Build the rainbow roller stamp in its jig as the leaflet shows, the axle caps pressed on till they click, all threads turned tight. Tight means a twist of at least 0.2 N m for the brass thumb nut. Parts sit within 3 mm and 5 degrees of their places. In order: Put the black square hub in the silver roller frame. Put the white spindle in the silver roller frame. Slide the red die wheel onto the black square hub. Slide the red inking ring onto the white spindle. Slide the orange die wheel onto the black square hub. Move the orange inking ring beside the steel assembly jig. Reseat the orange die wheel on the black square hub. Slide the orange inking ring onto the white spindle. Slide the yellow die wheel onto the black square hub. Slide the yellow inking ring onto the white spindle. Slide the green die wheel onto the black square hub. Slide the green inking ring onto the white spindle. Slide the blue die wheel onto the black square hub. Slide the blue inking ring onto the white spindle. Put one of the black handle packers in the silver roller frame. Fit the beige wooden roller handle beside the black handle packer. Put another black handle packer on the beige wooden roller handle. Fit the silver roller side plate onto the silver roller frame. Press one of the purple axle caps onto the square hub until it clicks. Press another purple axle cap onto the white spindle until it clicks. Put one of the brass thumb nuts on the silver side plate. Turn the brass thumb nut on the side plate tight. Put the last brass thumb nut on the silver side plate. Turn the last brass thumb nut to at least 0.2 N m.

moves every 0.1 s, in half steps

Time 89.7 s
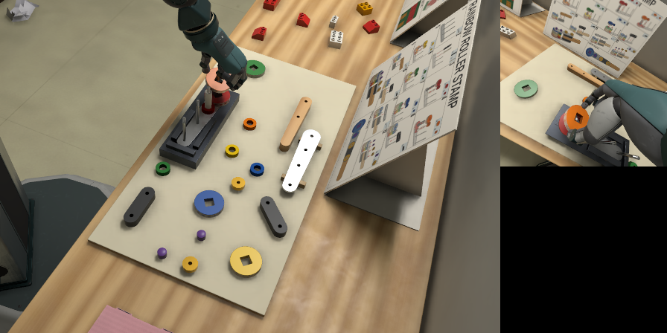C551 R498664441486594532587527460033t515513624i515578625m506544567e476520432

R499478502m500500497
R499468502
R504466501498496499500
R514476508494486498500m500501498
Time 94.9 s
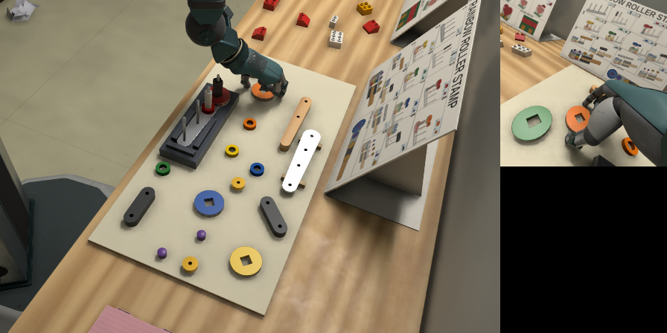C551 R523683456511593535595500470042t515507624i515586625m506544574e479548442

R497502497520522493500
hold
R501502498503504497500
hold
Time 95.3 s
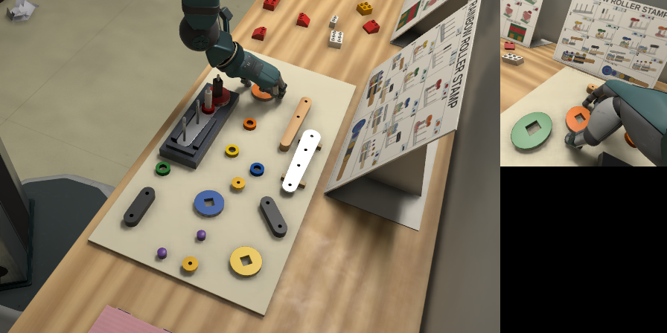C551 R523684456517590540593499462043t515507624i515586625m506544574e479550442

R500500500500500500500
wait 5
R499500497
hold
hold
hold
R499500497t500504500i500495500
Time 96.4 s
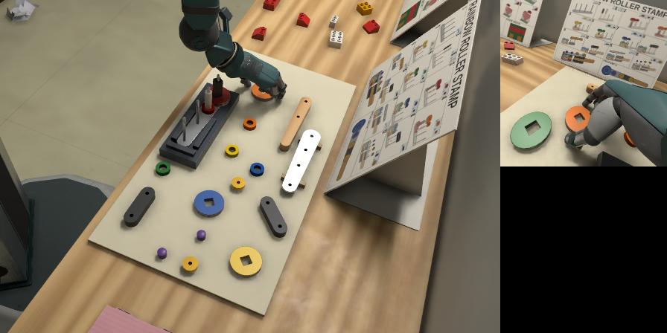C551 R523684456517590540593500462043t515507624i515586625m506544574e479550442

R500500496
R500500496t500504500i500495500
R499500497500500500500t499504500i500495500
Rt499504500i500495500
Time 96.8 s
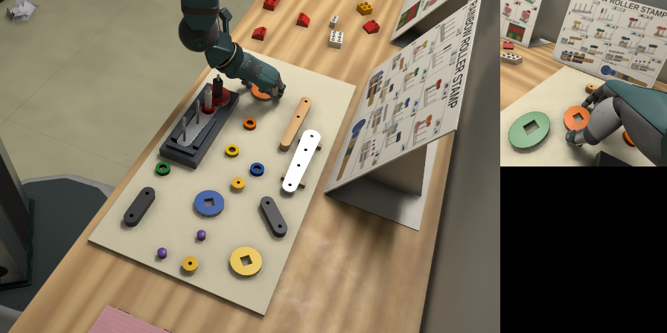C551 R523684455517590540592499462036t516511624i515580626m506544574e479550441

Ri500499500
Ri500497500
Rt500507499i500493499m500500497
Rt500510499i501489498
Ri501490499m500500497
Rt500512499i501489499m500500497
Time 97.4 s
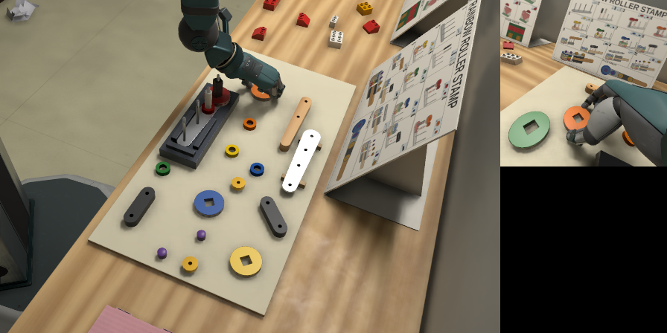C551 R523684455517590540592500462033t515512624i515578625m506544571e479550441

Rt501512499m500500497
R500498500m500500497
R500488500
R500476500m500500497
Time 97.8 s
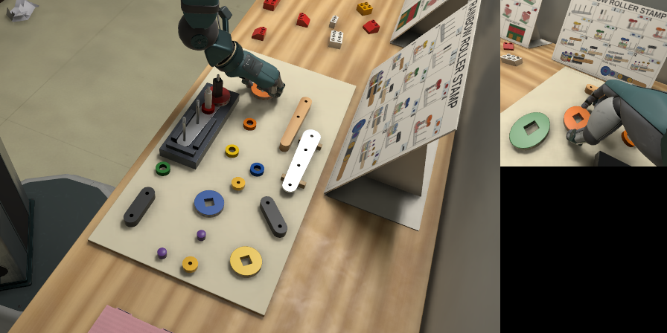C551 R522682455517590540592500462033t515513624i515578625m506544567e479549441

R497458497
R490444494500502500500m500500497
R470436484500504500500
R450438475500504500500m500501498
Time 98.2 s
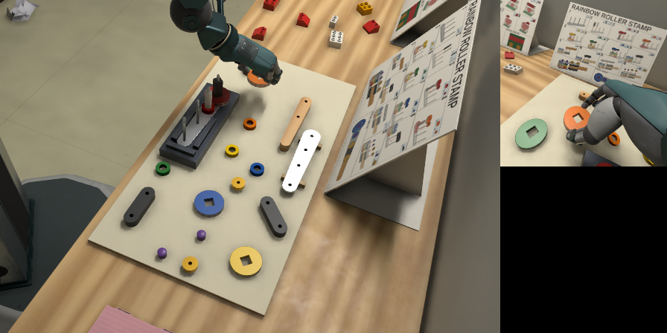C551 R518670452518590540592499460033t515513624i515578625m506544564e479538440

R434438467500506500500
R428438464502508501500
R430440465502508501500
R437450468500508500500
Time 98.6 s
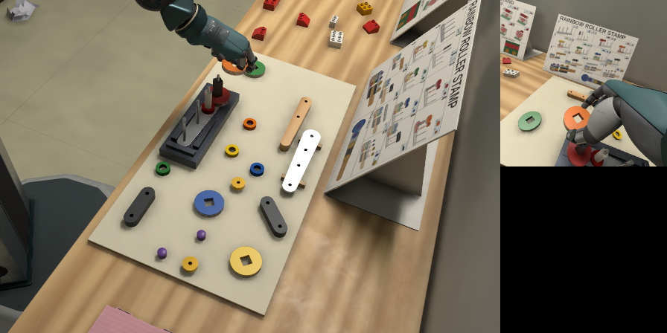C551 R503657445520590539589500455034t515513624i515578625m506545563e477525436

R450476475500506500500
R464502483499504502500
R480520490
R493524495
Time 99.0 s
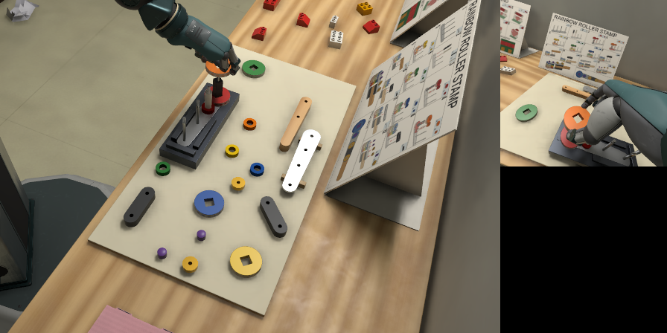C551 R497658442520590538588500453034t515513624i515578625m506545563e477524433

R498516499
hold
hold
R500500500
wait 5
R500502500
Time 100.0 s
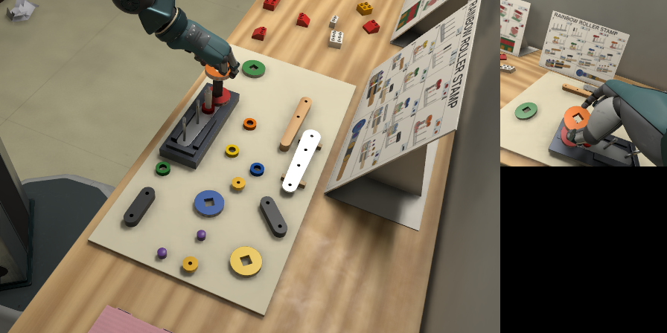C551 R497659442520590538588500453034t515513624i515578625m506545563e478527433

R500506500
R500508500
R501510498
R501510498
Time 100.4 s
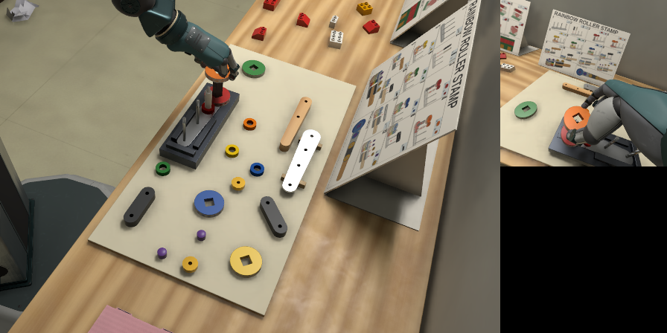C551 R497661442520590538588500453034t515513624i515578625m506545563e478528433

R498512499
R498512499497498501500
R500510500
R500510500
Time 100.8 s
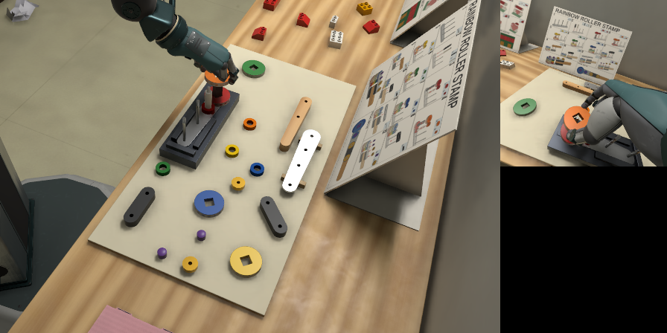C551 R497663441520591537589500454034t515513624i515578625m506545563e479531433

R500510500
R500510500
R500510500
R500508500
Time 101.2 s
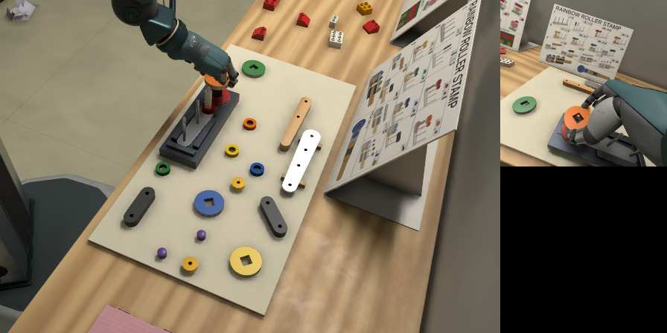C551 R497665442520591537589500454034t516513624i515578625m506545563e479533433

hold
hold
hold
R500510500
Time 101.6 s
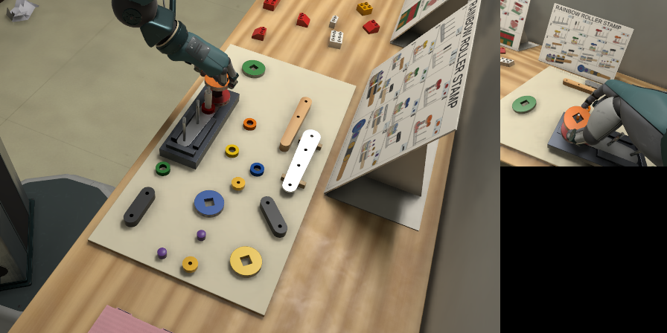C551 R497666441520591537589500454034t516513624i515578625m506545563e479533433

R500522500
R500532500
R500534500
R500528500
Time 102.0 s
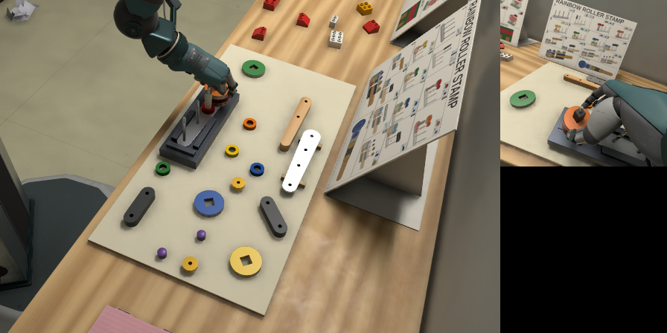C551 R497673442519591537589500454034t516513624i515578625m506545563e480540433

R501520498
R501510498
hold
R500498500492492503500t499511499
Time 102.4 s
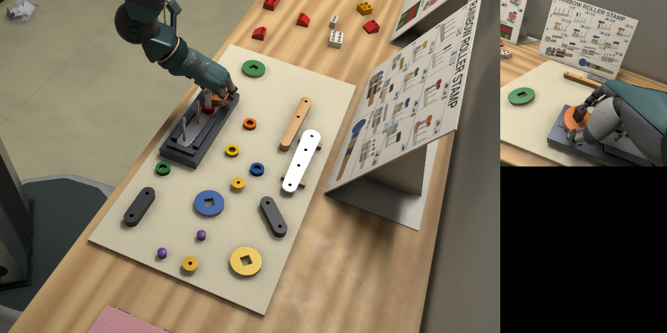C551 R497675441519591537589500454034t516513624i515578625m506545563e480542433

R501498503486484507500
R503498503484480508500
R503498503482478508500
R503498503480476507500
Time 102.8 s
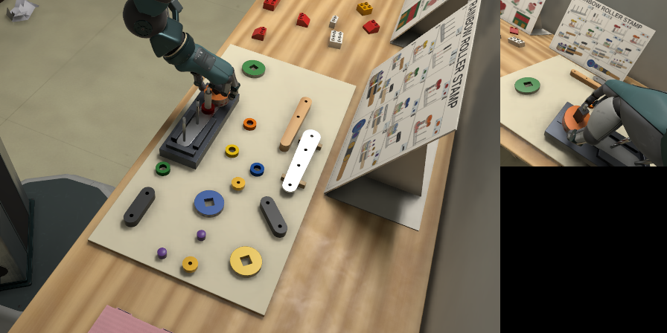C551 R497674442509596527595500469034t514513624i515578625m506545563e479538434

R501500503481474505500
R501500503481474505500
R501500503481474505500
R500500504481474503500
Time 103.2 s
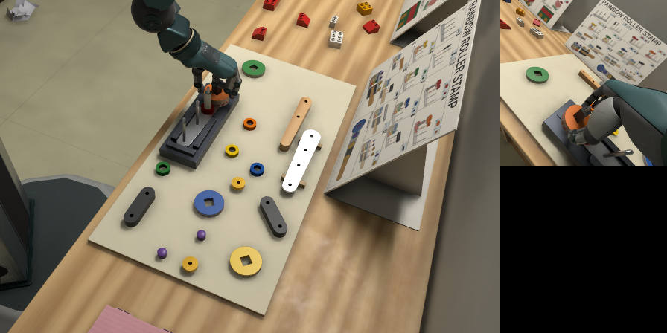C551 R497674442502599514599500488034t515513624i515578625m506545563e479536435

R500498504482474501500t501511499
R500500504482474501500
R501500503482474501500t501509499i501491499
R501500503485478500500t500503500i500497500
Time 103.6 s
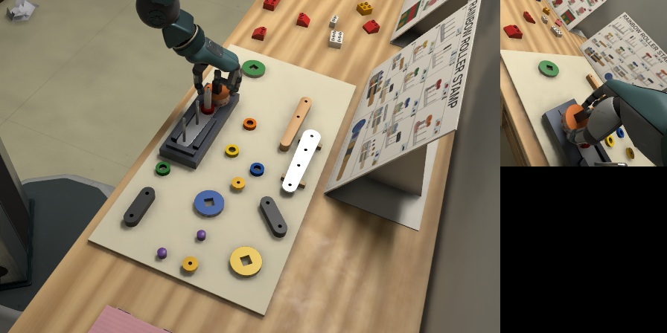C551 R497674442499600500600501507034t515512624i515578625m506545563e479534436

R499500502487482499500t499499500i500501500
Rt499497500i500503500
R500500500498496499500t499495500i500505500
Rt500493500i500509500m500500502
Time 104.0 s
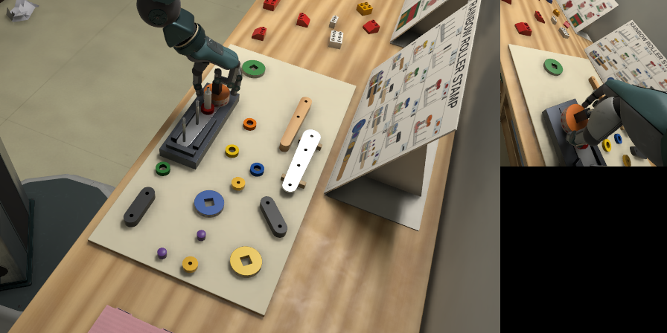C551 R497674442500600496599500513040t514508624i515583626m506545563e479534437

Rt500497500i500506500m500498507
Rm500500506
Rm500500508
Rm500500506
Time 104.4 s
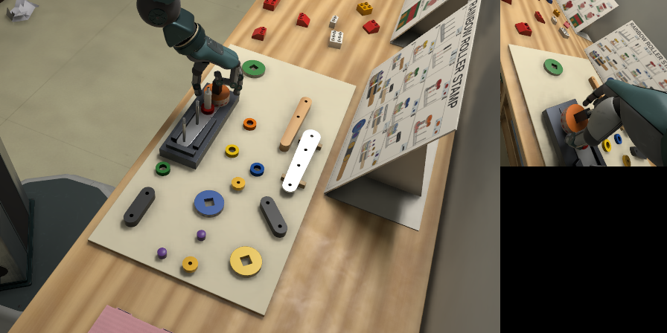C551 R497674442500600496599500513044t515506624i515587626m506544570e479534437

Rm500499505
Rm500500504
Rm500501505
hold
R499498497500502500500
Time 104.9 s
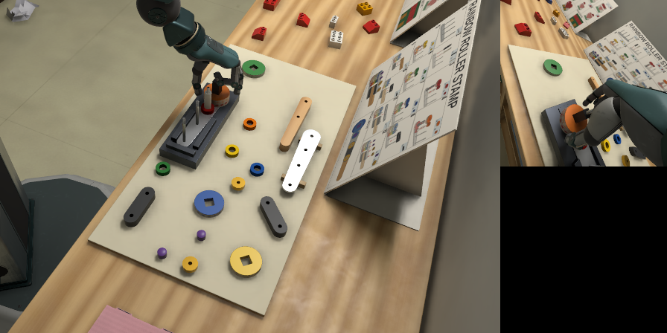C551 R497674442500600496599500513044t515506624i515587626m507544574e479533437

R500488494
R500466496m499500502
R501444496m500500499
R507436494502502501500m500500498
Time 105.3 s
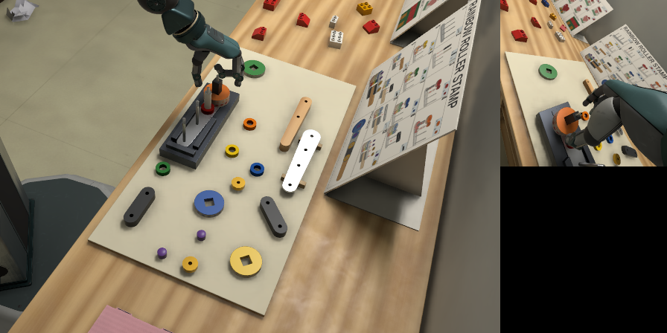C551 R497665441500600496599500512044t515506624i515587626m506544576e478526436

R517444490502506501500t500506500i500495500
R539470473502512501500t500512500i500489500m500499498
R560498457504516501500t500506500i500493500
R569522452504518501500t501504500i501497500
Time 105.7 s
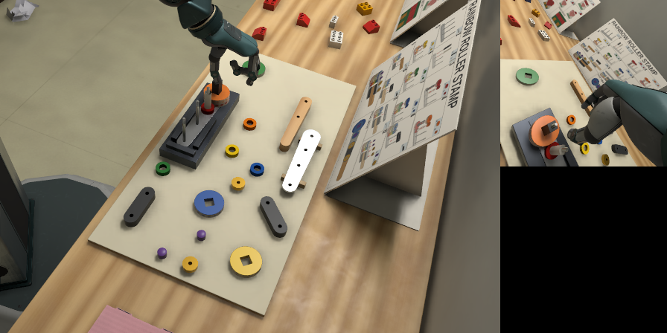C551 R507661435499600498600501503031t515515624i515579626m506543574e476519432

R564540455504516500500i500497500
R547554465503512499500t500502500
R526558478t500501500i500498500
R511548489t500505499i501494499m500500499
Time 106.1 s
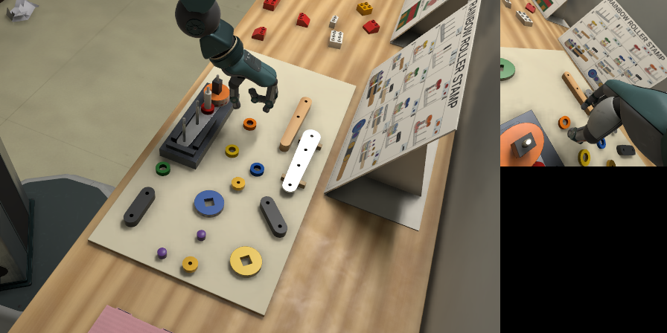C551 R515672428499600500600501496028t515516624i515576626m506543574e478530427

R501534496t500501500i500497500m500501500
R501518498t500505499i500494499m500500499
Rt500500501i500502500m500500501
R500500500i500503500
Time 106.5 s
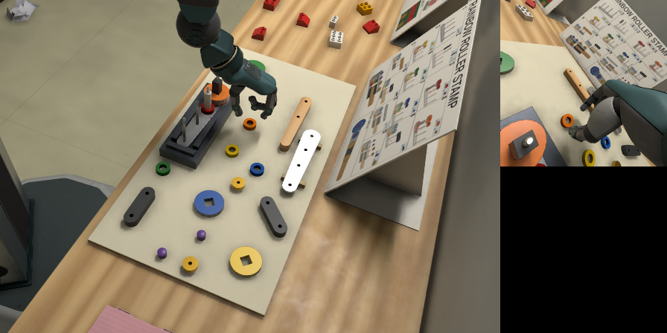C551 R516675428499600500600501496023t515519624i515573625m506543574e479535426

hold
R500500500500502500500t500499500
hold
R500500500500500500500
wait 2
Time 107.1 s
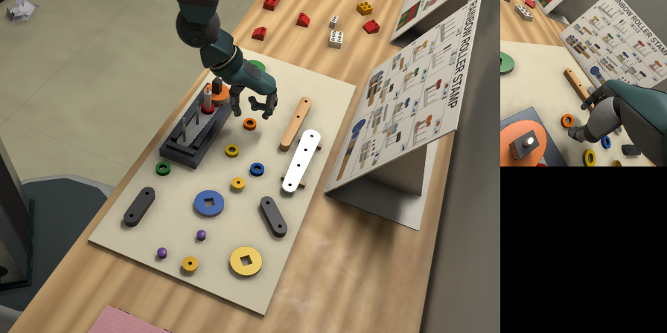C551 R516675428500600500600500495026t515518625i515575625m506543574e479535426

R500508500
R499516502
R500526504
R500534506500498500500t500506500i500496500
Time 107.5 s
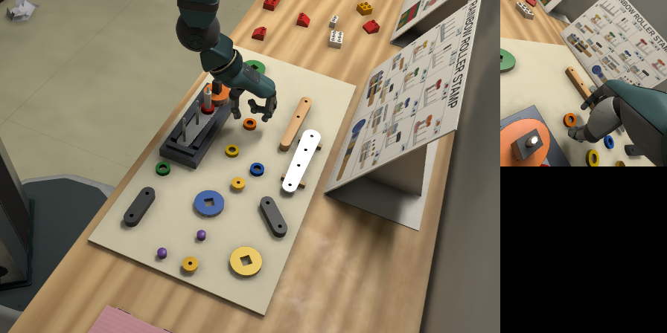C551 R516679429499600500600501495026t515518625i515575625m506543574e479538427

R500530506
R500520504t500506500i500496500
R499510502t500505500i500496500
Rt500505500i500496500
